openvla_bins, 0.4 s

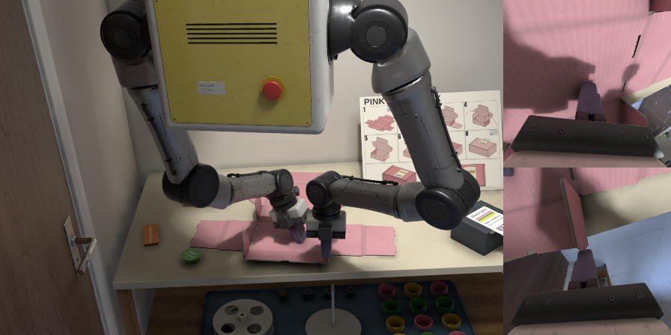R 188 208 1571, 6 90 43, 98 2 -18, 0. L 136 192 1729, 41 86 30, 81 -19 -55, 0. Base. Camera 1028, -7 -87 -48

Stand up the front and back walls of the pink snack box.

135 91 161 114 129 131 0 128 127 129 128 128 128 1 128 128 128
